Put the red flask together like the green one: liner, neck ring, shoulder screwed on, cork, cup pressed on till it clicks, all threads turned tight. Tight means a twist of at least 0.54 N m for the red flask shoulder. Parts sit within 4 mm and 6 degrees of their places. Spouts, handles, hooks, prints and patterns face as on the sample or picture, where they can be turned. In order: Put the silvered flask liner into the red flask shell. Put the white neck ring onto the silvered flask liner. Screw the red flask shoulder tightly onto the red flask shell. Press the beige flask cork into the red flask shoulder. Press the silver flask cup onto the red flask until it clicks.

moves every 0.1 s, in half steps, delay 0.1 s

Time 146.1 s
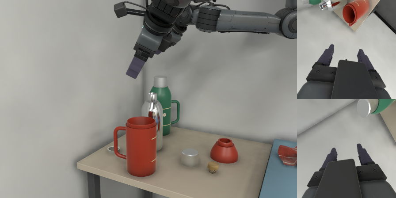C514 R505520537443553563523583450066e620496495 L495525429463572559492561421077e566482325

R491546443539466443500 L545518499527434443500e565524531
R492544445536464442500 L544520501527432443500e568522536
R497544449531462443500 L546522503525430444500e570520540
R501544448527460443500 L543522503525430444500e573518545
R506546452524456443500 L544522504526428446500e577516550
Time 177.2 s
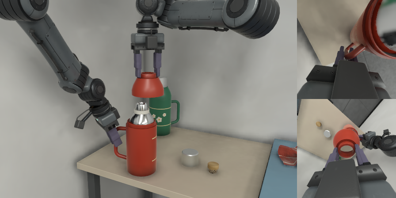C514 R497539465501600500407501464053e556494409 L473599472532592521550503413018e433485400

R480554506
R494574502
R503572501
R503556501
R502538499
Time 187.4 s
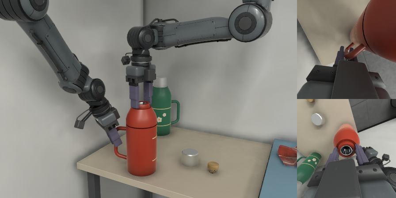C514 R495563466500600500436500423054e569497438 L473599472532592521550502413017e433485400

hold
R500500500500500500493
R500500500500500500504
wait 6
R500500500500544500500
R500500500500588500500
R500500500500604500500
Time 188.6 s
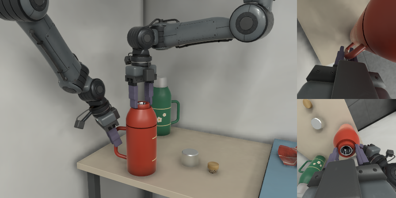C514 R495563466500600500415500448053e570498435 L473599472532592521549503413017e433485400

R500500500500606500500
R500500500500606500500
R500500500500604500500
R500500500500604500500
R500500500500606500500
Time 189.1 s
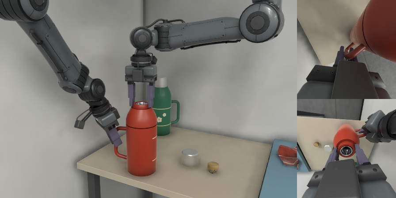C514 R495563467500600500410500544053e574498430 L473599472532592521550503413017e433485400

R500500500500604500500
R498500501500604500500
R498500501500606500500
R500500500500606500500
R500500500500604500500
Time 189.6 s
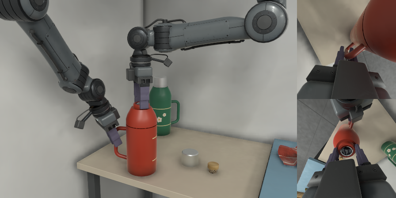C514 R495563466501600500489500599053e576498428 L473599472532592521550503413017e433485400

R500500500500604500500
R500500500500604500500
R500500500500604500500
R498500501500606500500
R498500501500606500500
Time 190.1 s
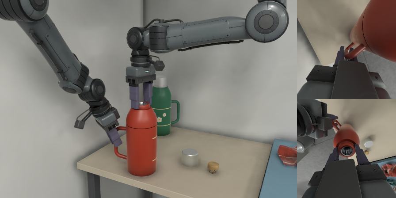C514 R495564466500600500578500563053e575498427 L473599472532592521550503413017e433485400

R500500500501604502500
R500500500501604502500e477500498
R498500501500604500500
R498500501500604500500
R500502500500606500500
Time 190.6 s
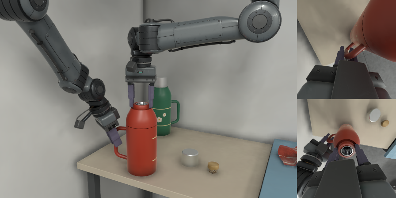C514 R495564467500600500595500470053e569498427 L473599472532592521550502413017e433486400

R500502500500606500500
R500502500500604500500
R500500500500600500500e476496490
R500502500500582500500e490498492
R500502500500564500500e498498497
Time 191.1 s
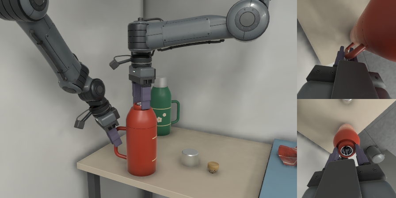C514 R495564466500600500532500405053e562497425 L473599472532592521550502413017e433485400

R500502500500554500500e501500497
R500502500500552500500e499500496
R500504500500552500500e498500497
R500504500500552500500
R500504500500552500500e493498493
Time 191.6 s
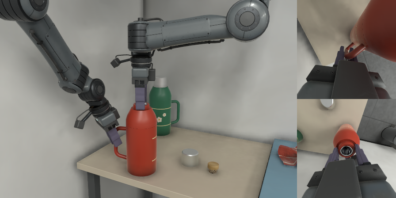C514 R495564466500600500483500402053e561497425 L473599472532592521549502413017e433486400

R501506502500554500500e498498494
R502504503500554500500e498498494
R501504502502552499500e498498497
R501502502502538499500
R502502503500526500500e499500498
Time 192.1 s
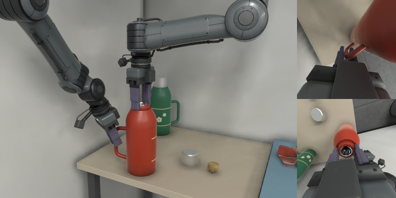C514 R495564466500600500442500418053e561497424 L473599472532592521550502413017e433486401

R502502503500522500500
R502502503502522499500e499500498
R501504502502522499500
R503504505502522499500
R503504505502522499500e495500496
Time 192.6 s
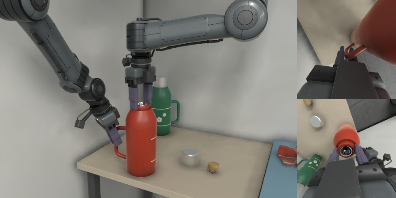C514 R495564466500600499430499429053e561497424 L473599473532592521550502413017e433486401

R503504505502522499500
R503504505502522499500e498502497
R502504503502522499500
R503502505503522501500
R502502503501524502500
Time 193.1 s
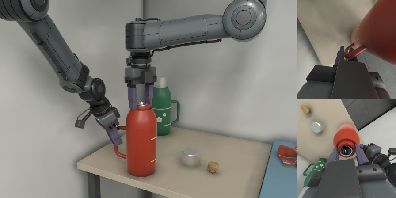C514 R495565466500600500418500442054e560497423 L473599473532592521550503413017e433486401

R502502503500536500500e487498492
R502502503501544497500
R502502503502530499500
hold
R503502501500504500500
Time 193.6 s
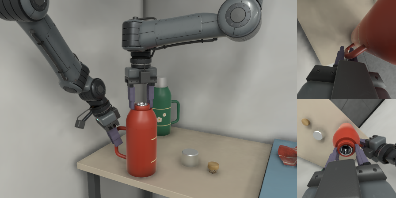C514 R495565466500600500407500464053e557496421 L474599472532592521550502413017e433486400

hold
hold
R503502501500518500500
R503502501500530500500
R502502503502524499500
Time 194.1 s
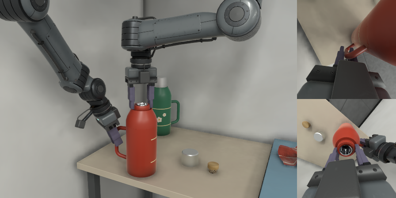C514 R495565466500600499403499474053e555495419 L474599473532592521550502413017e433486401

hold
hold
R503502501500518500500
R503502501500528500500
R503502501502520499500
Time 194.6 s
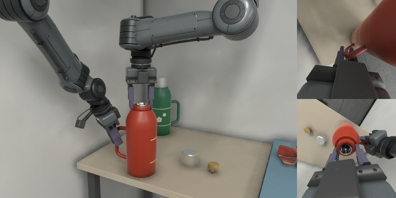C514 R495565466500600499401500487054e552495417 L474599472532592521550502413017e433486401

hold
hold
R500500500500500500500
hold
hold
hold
R500500500
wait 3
R500500500500500500519
R501500502500496500500
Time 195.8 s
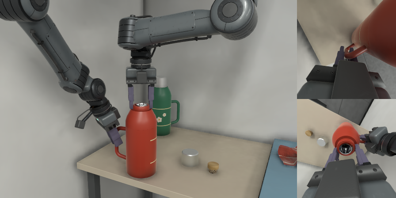C514 R495565466500600500401500489053e552494417 L474599472532592521550502413017e433486400

R503500501500486500500
R502500496500466500500
R498496489500444500500e542512527
R498496487500422500500e562514538
R501498490500404500500e560512532
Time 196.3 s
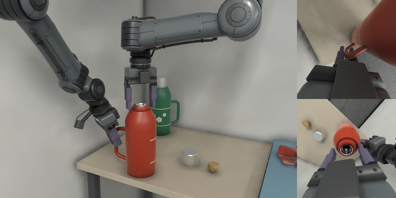C514 R495564465500600500413500450072e560496423 L473599472532592521550502413017e433485400

R500500493498396501500
R501500497498398501500
R500498500500414500500
R500498500501436502500
R500500500499464503500
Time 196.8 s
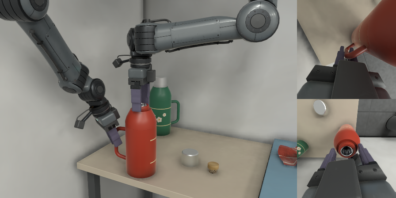C514 R495564464500600500481500402072e570498427 L473599472532592521549502413017e433486400

hold
R500500500500500500500
R500500500
hold
R500500500500500500471
R498500501
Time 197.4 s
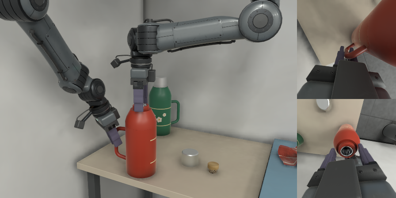C514 R495564464500600500486500401072e570498426 L473599472532592521550502413017e433486400

R497502499
hold
hold
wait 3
R500502500500502500500
R500504500500510500500
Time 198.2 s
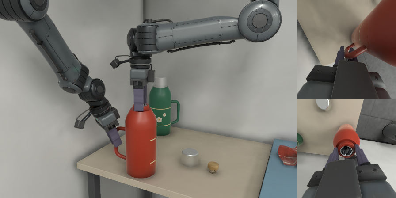C514 R494564464500600500485500401053e569498426 L473599472532592521550502413017e433486400

R500504500500520500500
R501504502500526500500
R502504503500528500500
hold
R504506507502512499500
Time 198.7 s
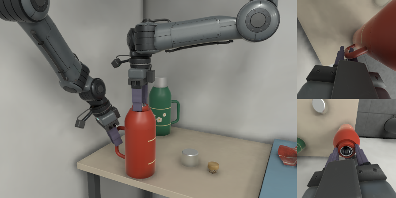C514 R494564463499600499472499404053e568497425 L473599473532592521550502413017e433486401

hold
hold
L500500500500500500500
hold
hold
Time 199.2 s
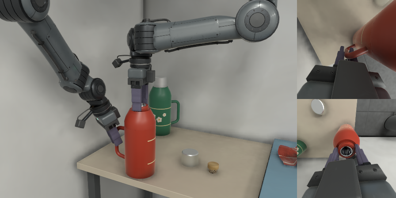C514 R494564463499600499470498405053e568497425 L473599474532592521550502413017e434486401

R503506505 L499500496
L500500500
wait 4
L500500500
hold
hold
hold
